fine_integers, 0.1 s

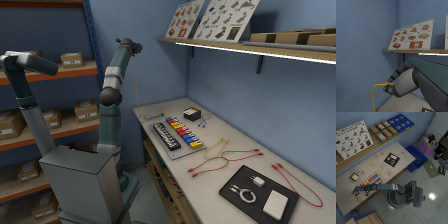R 688 115 592, 59 52 -61, 80 -50 34, 2, tips 16 33 125, 16 56 126, 7 45 63. Base. Camera -438 -438 742, 86 25 -45, 26 -96 -3
68765,11477,59191,-22608,-15078,-13201,248,1629,3313,12484,1600,5613,12552,659,4508,6265,0,0,0

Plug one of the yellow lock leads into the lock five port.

68758,11476,59201,-22573,-15092,-13201,0,1659,5063,11909,1875,4029,11943,657,4505,6246,4,0,0
